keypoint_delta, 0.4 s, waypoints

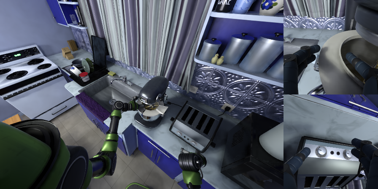R 327 765 225, 16 85 50, -96 1 29, 85, tips 0 -52 145, 12 51 147, -12 51 147. L -11 676 628, 46 33 82, 85 12 -52, 58, tips 0 41 145, 12 -30 146, -12 -39 147. Base. Head 19 44. Camera 1801, 0 69 72, 100 0 0

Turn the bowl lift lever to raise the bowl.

R500500500504500499495500502t500499500i500500500m500500500 L497492501495500502503501497t500497500i500495500m500502500 B500500500
